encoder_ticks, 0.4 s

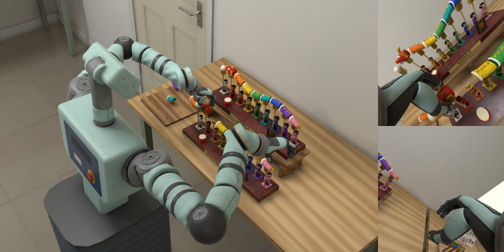R joints 102 121 -81 139 85 -77 92, 399 -402 362, 32 -12 -94, 88 -32 34, 39, tips 12 14 104, 20 65 105, 6 65 105. L joints 85 53 -78 112 81 -89 111, 503 99 179, -2 -3 -100, -100 -1 2, 28, tips 13 -19 104, 20 -60 105, 6 -60 105. Torso joints 300. Base. Camera -403 -1031 1381, 44 60 -67, 80 -60 -2
3207,3429,1125,3632,3010,1170,3093,39,12,14,104,20,65,105,6,65,105,3019,2652,1160,3324,2965,1035,3316,28,13,-19,104,20,-60,105,6,-60,105,300,0,0,2048

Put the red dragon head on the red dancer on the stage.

3207,3430,1126,3632,3010,1170,3093,39,12,13,104,20,65,105,6,66,105,3031,2659,1165,3329,2984,1027,3316,36,13,-15,104,20,-64,105,6,-64,105,300,0,0,2048
